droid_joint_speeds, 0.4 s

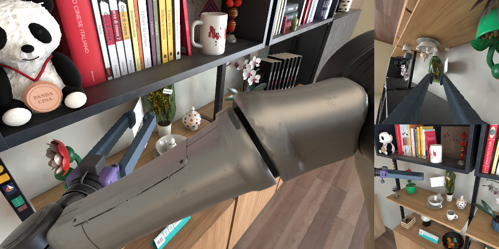R joints -51 25 97 103 -95 -56, 712 213 233, 63 -76 -15, 77 64 1, 30. Torso joints 126. Camera 223 504 586, 59 -59 -55, -71 -71 0

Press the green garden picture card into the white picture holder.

[-0.07, -0.06, 0.10, 0.04, -0.05, 0.05, 0.84, 0.000]
